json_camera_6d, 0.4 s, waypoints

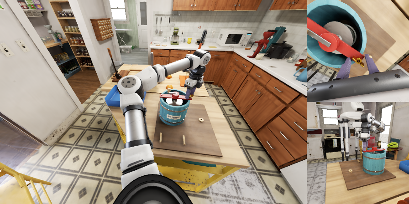R 225 -42 633, 0 75 66, 74 -44 50, 42. Base. Camera 597, 0 -75 -66
{"arm": {"position": [0.225, -0.042, 0.633], "rotation": [-0.669, -0.492, 0.556, 0.743, -0.443, 0.502], "gripper": 0.042}, "base": [0.000, 0.000, 0.000]}

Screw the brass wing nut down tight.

{"arm": {"position": [0.229, -0.037, 0.618], "rotation": [-0.722, -0.459, 0.518, 0.692, -0.476, 0.542], "gripper": 0.042}, "base": [0.000, 0.000, -0.001]}
